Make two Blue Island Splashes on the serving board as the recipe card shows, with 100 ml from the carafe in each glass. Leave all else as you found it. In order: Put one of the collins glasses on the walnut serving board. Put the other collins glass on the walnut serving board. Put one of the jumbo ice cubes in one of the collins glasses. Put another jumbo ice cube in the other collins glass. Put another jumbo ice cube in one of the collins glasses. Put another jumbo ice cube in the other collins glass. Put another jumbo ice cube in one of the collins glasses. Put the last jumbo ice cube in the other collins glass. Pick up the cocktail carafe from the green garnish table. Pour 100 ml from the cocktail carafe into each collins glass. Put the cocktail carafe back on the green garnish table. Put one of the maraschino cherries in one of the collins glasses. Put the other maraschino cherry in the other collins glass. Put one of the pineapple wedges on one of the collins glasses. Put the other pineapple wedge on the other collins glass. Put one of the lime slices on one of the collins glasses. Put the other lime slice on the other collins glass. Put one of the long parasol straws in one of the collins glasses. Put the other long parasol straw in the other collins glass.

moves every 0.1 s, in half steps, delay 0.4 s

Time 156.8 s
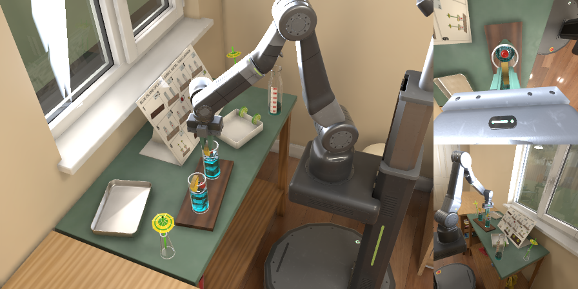C542 R478766536500600500597500476012e543643527

hold
hold
hold
hold
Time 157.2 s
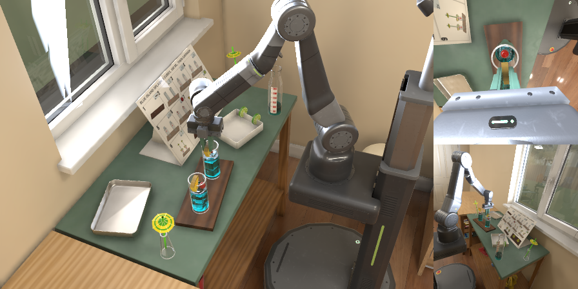C542 R478767536500600500597500476012e543643527

hold
hold
hold
hold
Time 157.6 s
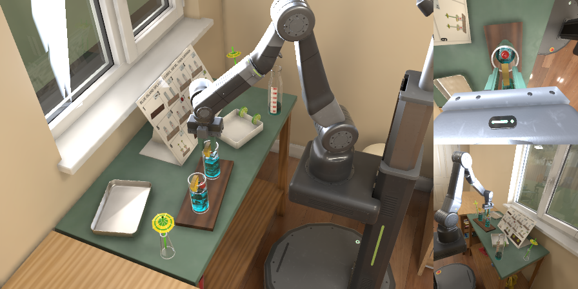C542 R478767537500600500597500476028e542643527

hold
hold
hold
hold
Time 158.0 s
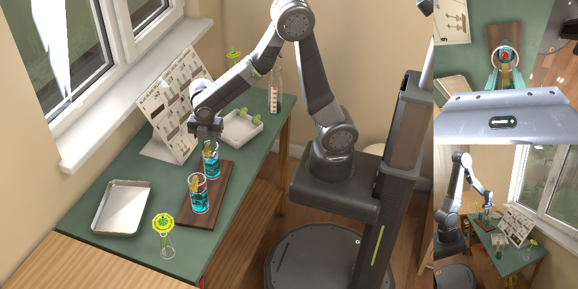C542 R478767537500600500597500476028e543643527

hold
R502496500
R502482500
R502468502
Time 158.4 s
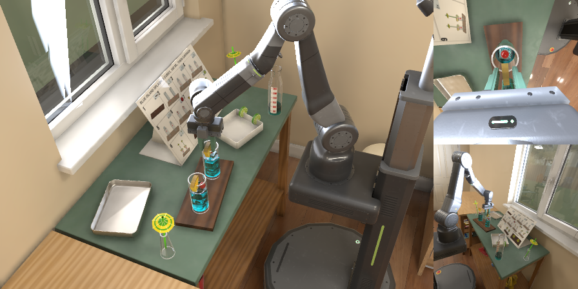C542 R478767537500600500597500476028e543643527

R503462506
R504464512500502500500
R509474531500506500500
R516486552500508500500
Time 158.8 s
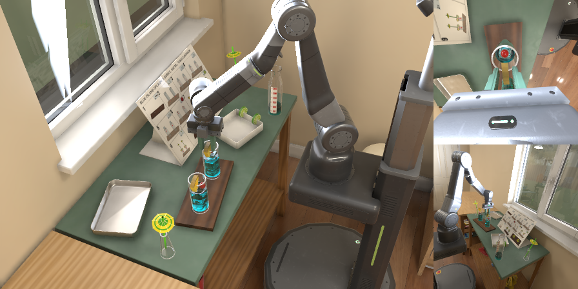C542 R478767537500600500597500476028e544643527

R523498571500510500500
R527508585500514500500
R532518592500516500500
R535526596500516500500
